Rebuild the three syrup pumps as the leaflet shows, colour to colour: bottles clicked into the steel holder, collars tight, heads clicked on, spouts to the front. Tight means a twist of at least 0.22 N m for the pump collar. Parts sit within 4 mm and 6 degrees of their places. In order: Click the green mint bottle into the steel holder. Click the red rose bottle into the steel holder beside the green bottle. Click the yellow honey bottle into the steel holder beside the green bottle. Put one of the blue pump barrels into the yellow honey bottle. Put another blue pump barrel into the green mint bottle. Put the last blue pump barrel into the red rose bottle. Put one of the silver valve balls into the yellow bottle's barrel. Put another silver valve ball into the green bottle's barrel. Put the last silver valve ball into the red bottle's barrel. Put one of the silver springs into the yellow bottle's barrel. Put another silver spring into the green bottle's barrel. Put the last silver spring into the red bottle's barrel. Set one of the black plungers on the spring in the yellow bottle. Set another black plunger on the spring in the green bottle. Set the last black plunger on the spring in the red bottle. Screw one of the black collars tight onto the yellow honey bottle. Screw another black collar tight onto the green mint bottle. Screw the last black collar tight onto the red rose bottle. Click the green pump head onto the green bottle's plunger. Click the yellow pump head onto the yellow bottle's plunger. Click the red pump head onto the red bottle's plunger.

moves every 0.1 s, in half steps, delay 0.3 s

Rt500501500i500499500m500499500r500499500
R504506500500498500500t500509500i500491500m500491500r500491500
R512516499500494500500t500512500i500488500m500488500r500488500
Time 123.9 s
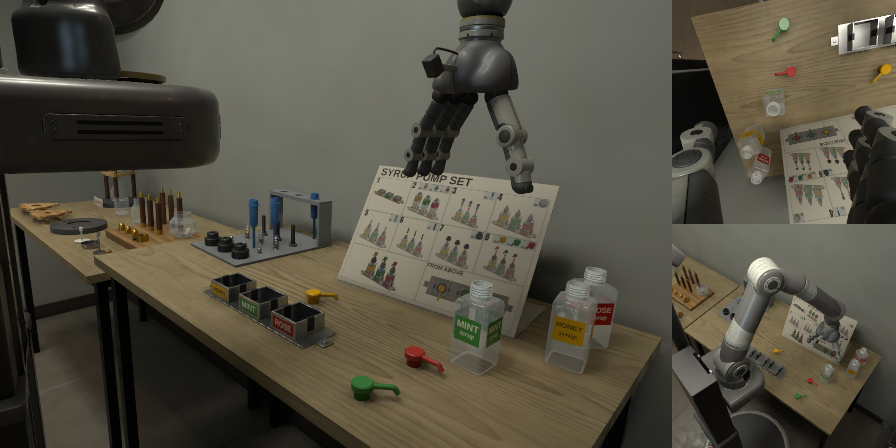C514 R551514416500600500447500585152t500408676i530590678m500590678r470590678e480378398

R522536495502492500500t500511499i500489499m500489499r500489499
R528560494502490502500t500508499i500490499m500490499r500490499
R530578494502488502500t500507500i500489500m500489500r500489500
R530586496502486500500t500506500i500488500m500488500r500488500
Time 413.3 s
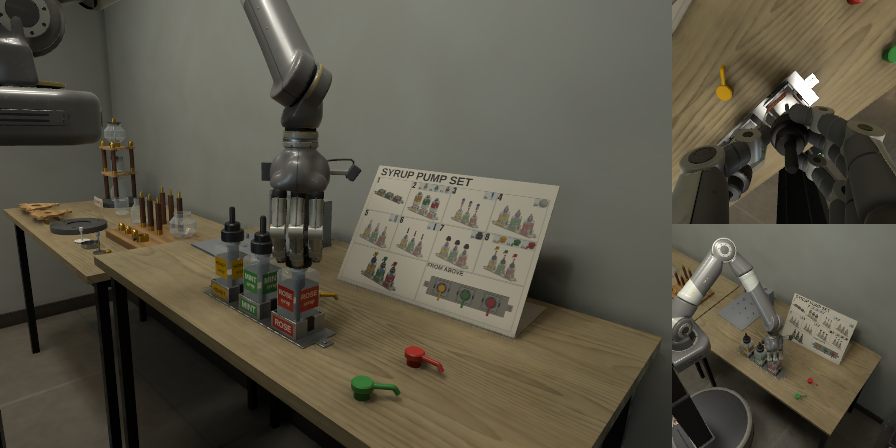C514 R488554440500600500491500400039t500474675i530514674m500537679r470518675e440413490

R498500502502536500500
R498500502500536500500
R498500502500536500500
R498500502502534500500
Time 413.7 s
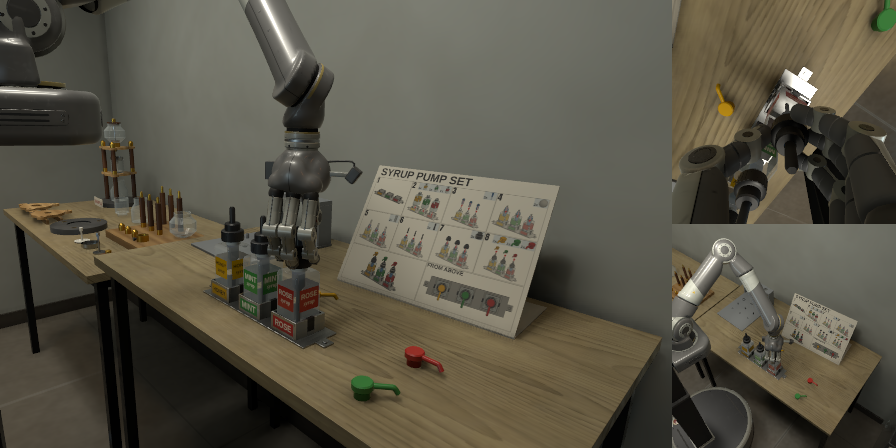C514 R489554440500600500464500407039t500474675i530515674m500537679r470518675e440416493

R498500502502526500500t500517494i500498500m500474494r500496498
R498500504502516500500
R498498504502512500500
R498498502502512500500
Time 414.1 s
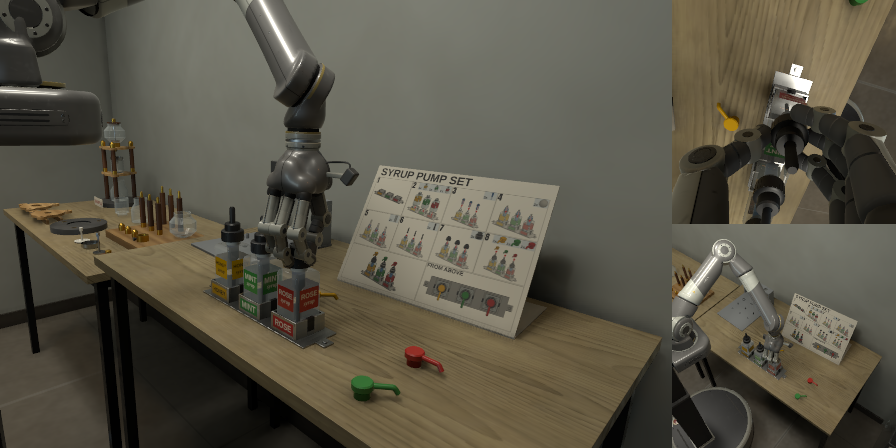C514 R489554440500600499443499418039t500474675i530515674m500536679r470517675e439419495

R498500502502512500500
R498500504502512498500
R498498504502514498500t500515495i500501500r500499500
R498500502502514500500
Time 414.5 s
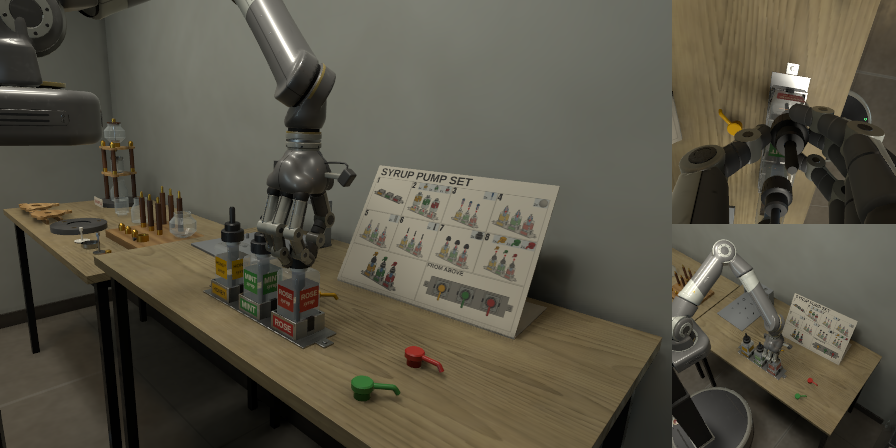C514 R489554440500600500436499423038t500474675i530514674m500536679r470516674e439420496

R498500502500512500500
R498500504500514500500t500514495m500475494
R500500500500496500500
hold
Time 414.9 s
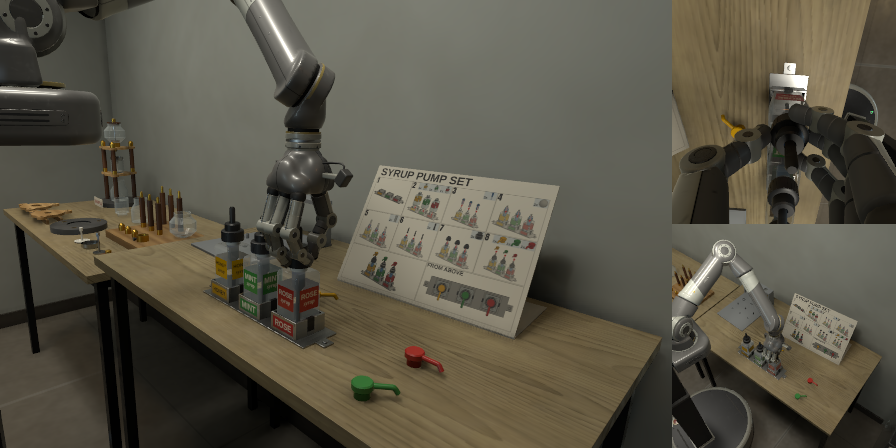C514 R489554440500600500429500429038t500474675i530514674m500536679r470516675e439421497

R500500500502498500500
hold
hold
R500500500500512500500
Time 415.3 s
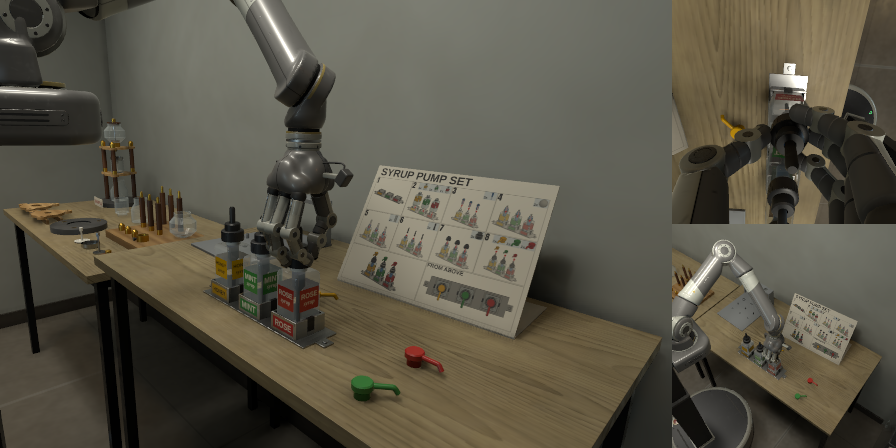C514 R489554440500600500430500428038t500474675i530514674m500536679r470516675e439421496

R500500500500522500500
R500500500500524498500
R498500500500522498500t500513496
R498500500500516500500
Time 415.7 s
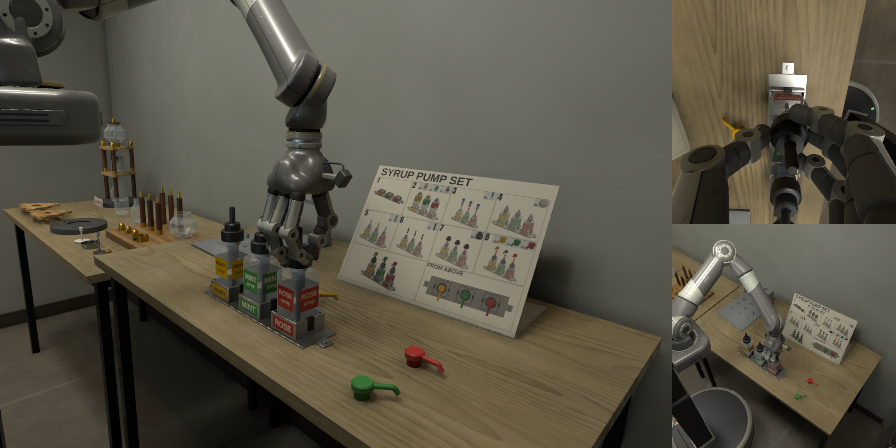C514 R489554440499600500425499434038t500474675i530514674m500536679r470517675e439422497

hold
hold
Rt500513496i500502501m500479495r500499500
Rt500503501i500510505m500488499r500511505
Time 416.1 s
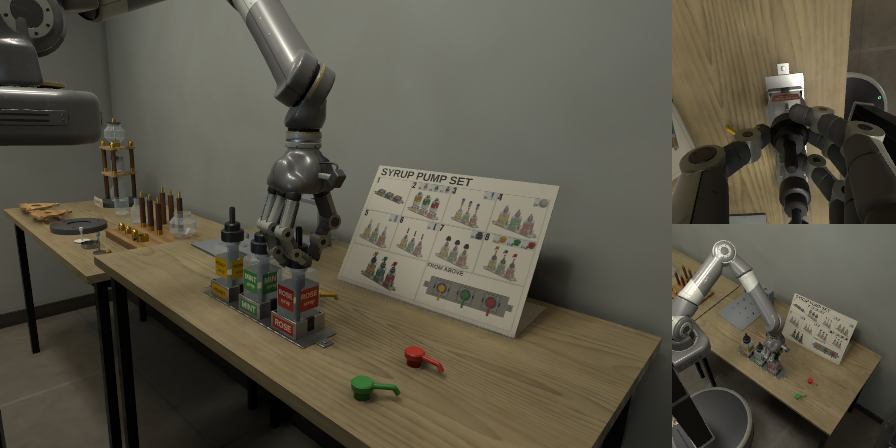C514 R489554440500600500419500441038t500474676i530514674m500536679r470517675e439423498

Rt500478507i500547510m500511504r500545509
Rt500451506i500580500m500539503r500578499
Rt500438498i500587483m500546500r500581485
Ri500560478m500538496r500557480
Rm500523494
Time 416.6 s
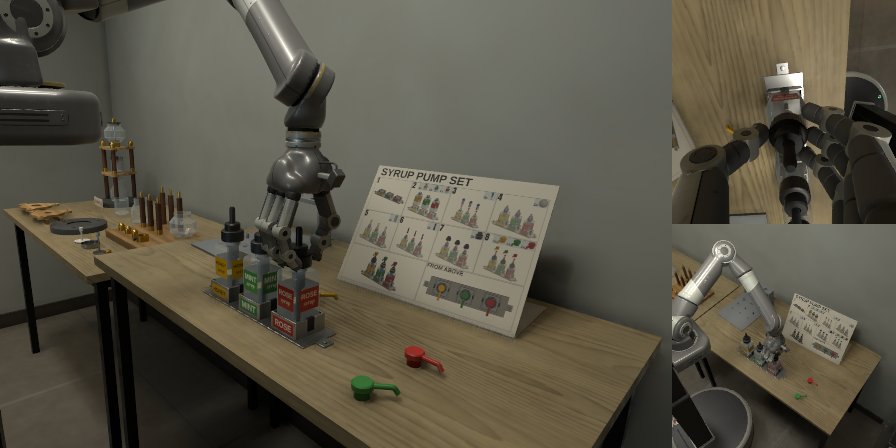C514 R489554440500600500419500442069t500456682i530557685m500548684r470558684e439423498

Rt500488496i500515489r500516489
Rt500497499i500510492m500506498r500512491
R500496500t500501499m500497499r500509492
R500482500t500510499m500488500
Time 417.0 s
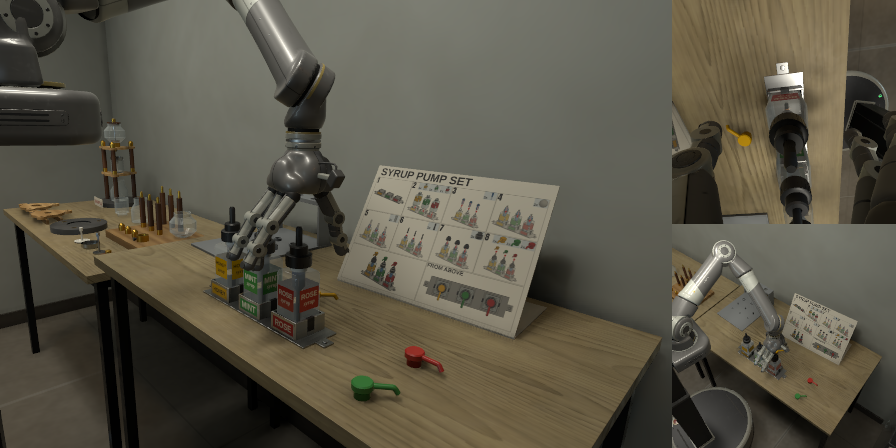C514 R489554440500600500418500442152t500410677i530617663m500588679r470615664e439423498

R502470496500498500500t500510499
R511472479500488500500t500510499m500489500
R520486457500478500500t500508499m500489499
R532510436500470500500t500507500m500489500
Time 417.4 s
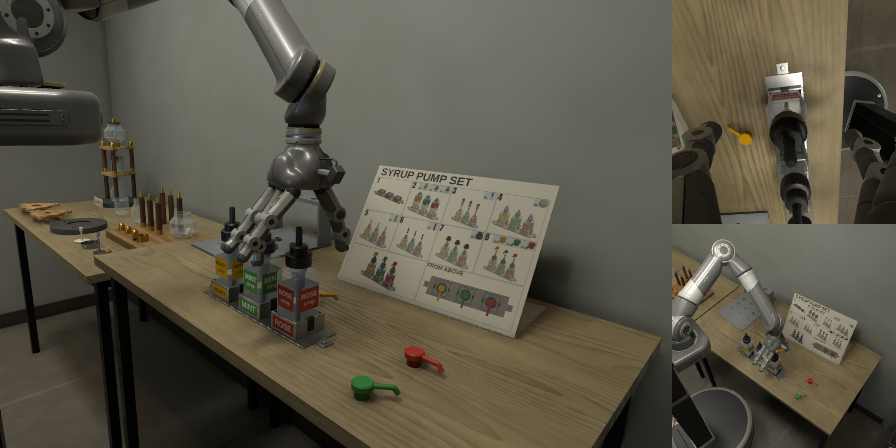C514 R489550439500600500419500442138t500417676i530624657m500579678r470620661e438420498

R538532422498464500500t500507500m500489500
R541544418498462500500t500507500m500488500
R539544420498462500500t500507500m500488500
R539544420498462500500t500508500m500488500
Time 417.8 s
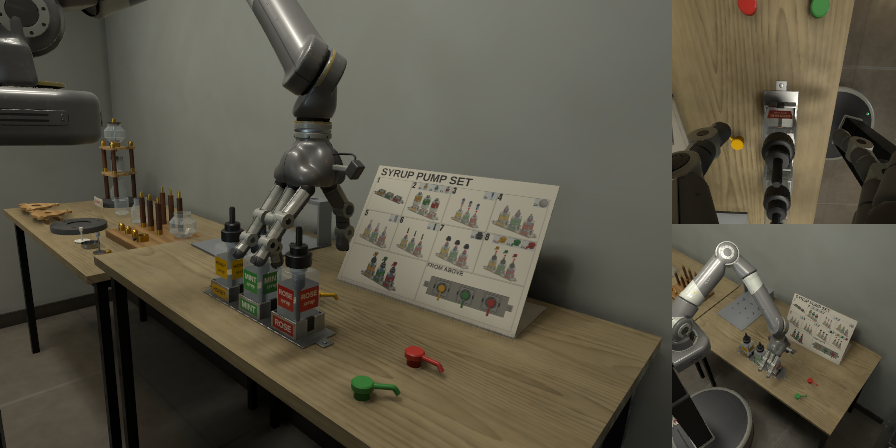C514 R496552426500600499434499425117t500426676i530624657m500566678r470619662e448421487

R539544420498464500500t500508500m500488500e554544435
R539544420498464500500t500509500m500488500
R538546424498464500500t500509500m500488500
R536544428498466500500t500510500m500488500
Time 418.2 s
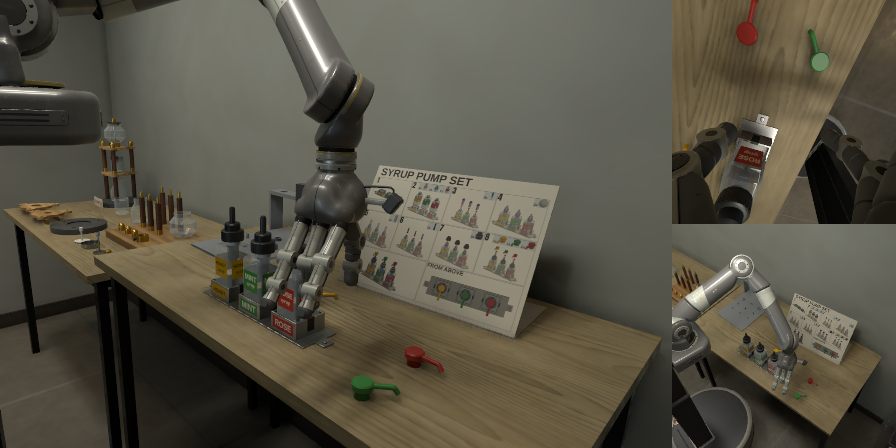C514 R505562408499600498458498409094t500434676i530624657m500552678r470619662e461429472

R530544436498470500500t500510500m500495500
R520538457498480498500t500510500m500495500
R511528479498490498500t500511500m500496500
R504514496498496498500t500511500
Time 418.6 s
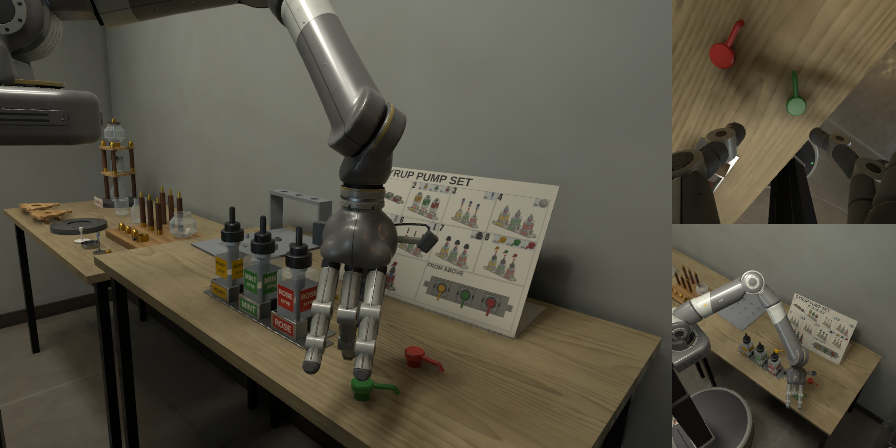C514 R513572393499600497483497401071t500444676i530624657m500539678r470619662e470439457

Rt500512500
R498500500t500503499m500494499
Rt500511497i500496504m500481495r500503498
R500500500t500503499i500501500m500497499r500505495
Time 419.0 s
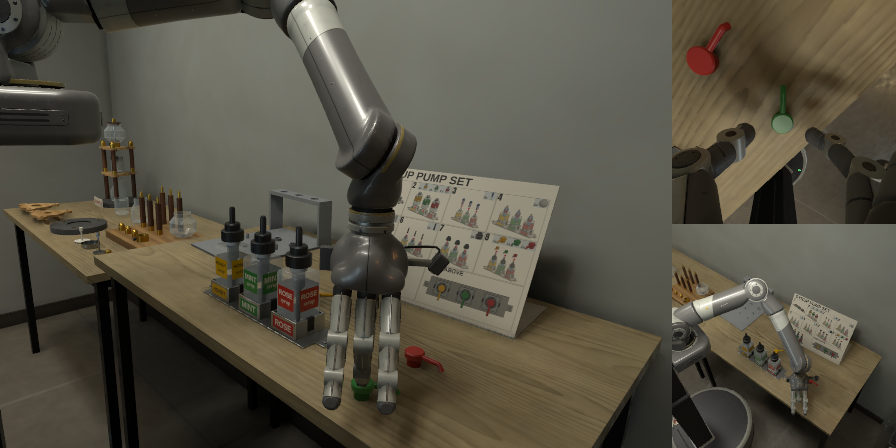C514 R514576390500600496488496401055t500457676i530624657m500535678r470619662e472442454

Rt500512498i500496503m500489497r500503498
R500506502t500501501i500502498m500511503r500504497
R500518502
R500526502500498500500t500497501i500505496
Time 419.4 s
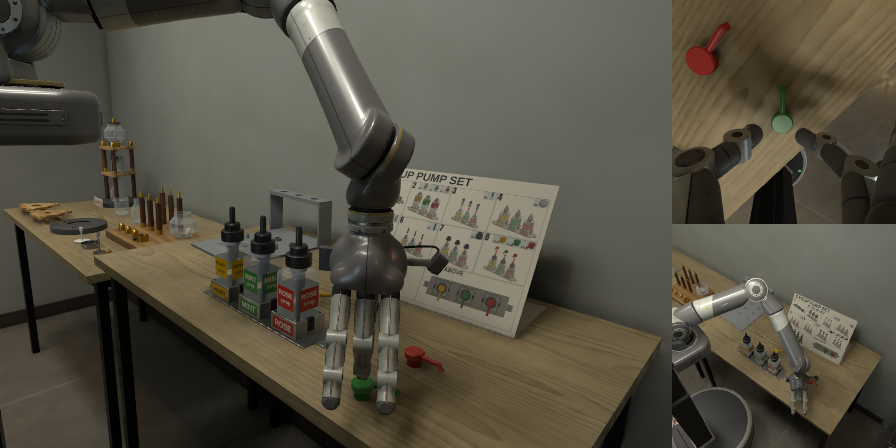C514 R514576390500600496488496401038t500464675i530622659m500525676r470622659e471442454

R500530500i500505496
R500528500i500503497r500501499
R500524502
R500516502
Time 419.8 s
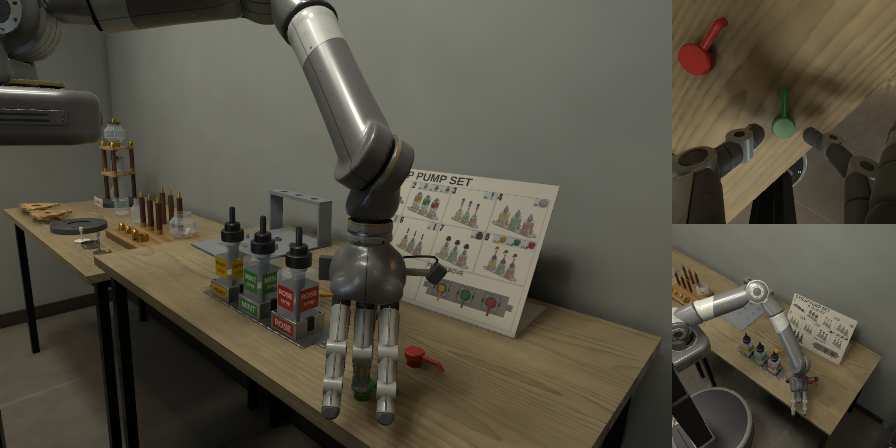C514 R514581390500600496489496401046t500464675i530624658m500534678r470624658e472446453

Ri500503497
Rr500502498
hold
hold
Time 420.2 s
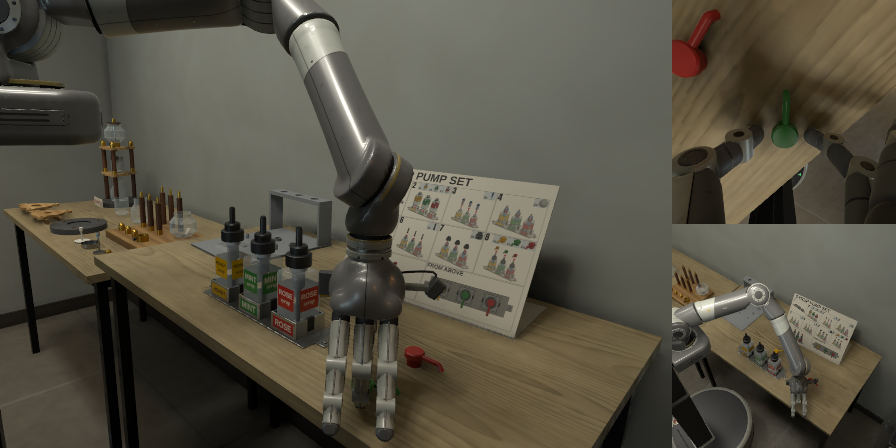C514 R514585390500600496489496401047t500464675i530622659m500534678r470623658e473448452

Rt500508501i500503497m500491500r500502498
Rt500511501m500487500
Rt500512500m500487499
Rt500502499i500503497m500498499
Rt500509497i500502499m500486495r500501499
Rt500520492i500499501m500469486r500498502
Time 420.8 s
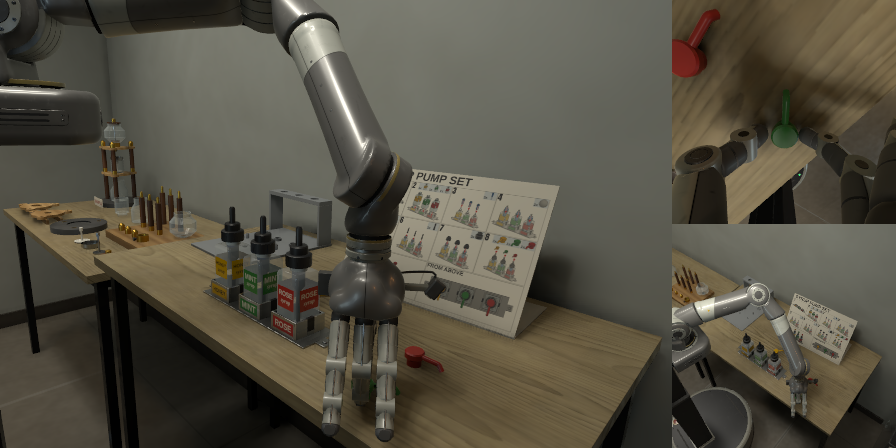C514 R514585390500600496489496401029t500472676i530621660m500524679r470622659e473448452

Rt500530487i500495504m500456477r500494505
Ri500492506r500492506
Rt500529487i500492506r500491506
Ri500492506r500494504
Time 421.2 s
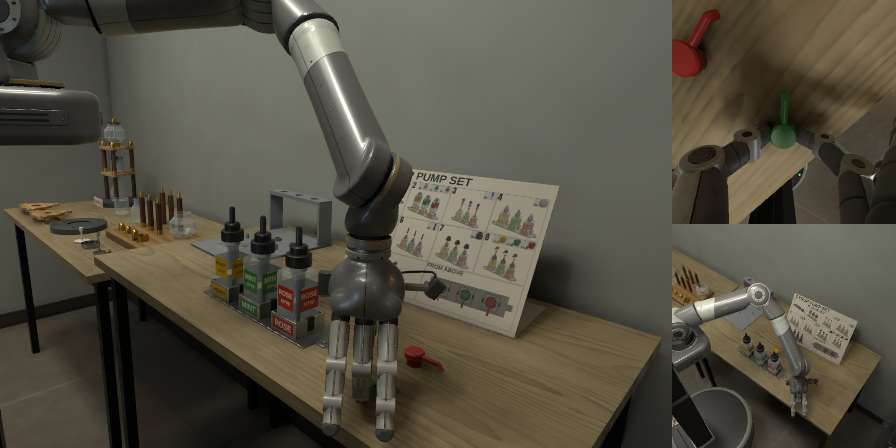C514 R514585390500600496489496401025t500474675i530620661m500522677r470619662e473448452

Ri500492505r500498501
Ri500492505
Ri500493504r500503498
R500490500500496500500t500524491i500492504m500464483
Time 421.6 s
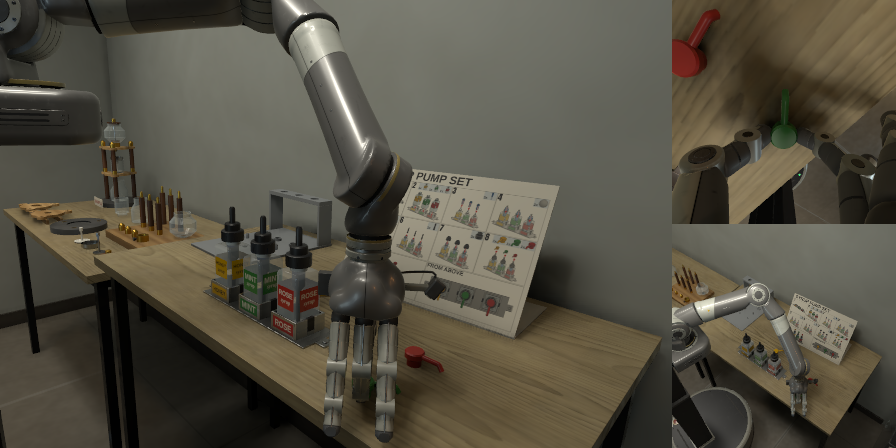C514 R514585390500600496489496401024t500474675i530610668m500522677r470605672e473448452

R500472502500492500500t500519493i500493504m500470487
R496454508500478502500t500517494i500494503m500474489
R487444517502456502500t500515495i500495502m500477491
R483442525502442502500t500513496m500479493e480434507
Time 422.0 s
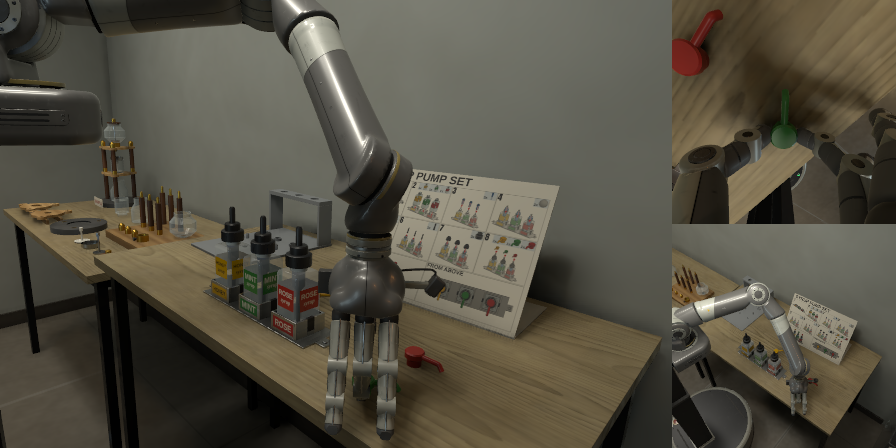C514 R514582390500600496492496400025t500474675i530601674m500523677r470604673e473446452

R480446529502438504500i500497501m500480493e477436509
R480452533502438504500t500512496m500481493
R480456531502438504500t500511497m500482494
R478458531502438504500
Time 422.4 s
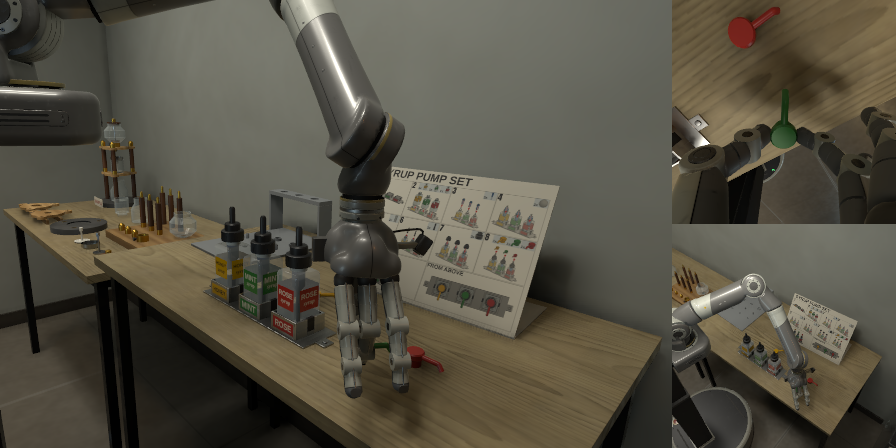C514 R511570395500600497532497405026t500474675i530595676m500523678r470604673e468431454

R480458531502438504500m500483494
R480458531502438504500
R480458531502438504500
R478458531502438504500t500511497
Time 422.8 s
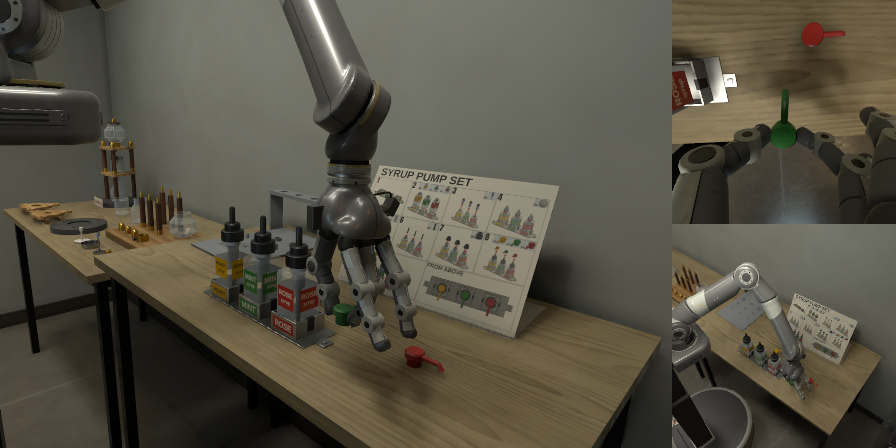C514 R507561401500600497568498427026t500473676i530595676m500523678r470604673e464420453

R478458533502438502500m500484495
R480458531502438502500
R480458531502438504500e464458496
R480458531502438504500e462460496
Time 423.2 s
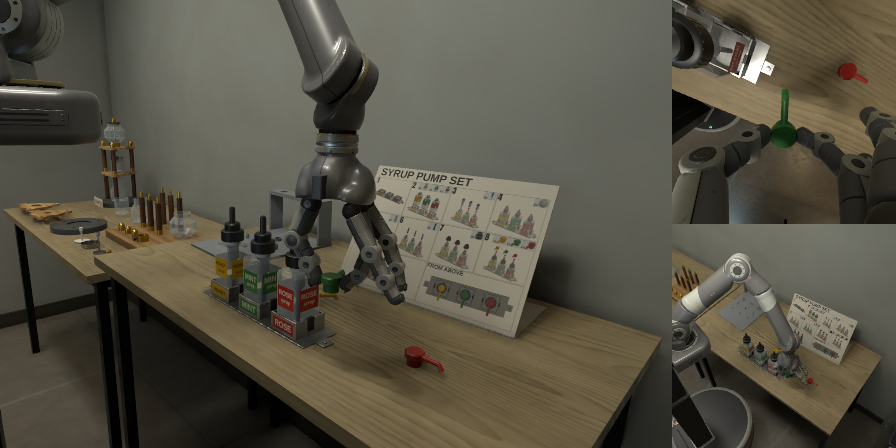C514 R501551409500600498596500473026t500473676i530595676m500523678r470604673e454405451

R480458533502438502500e460458494
R478460533504438502500e460460492
R478464533504438502500
R478468535502438502500
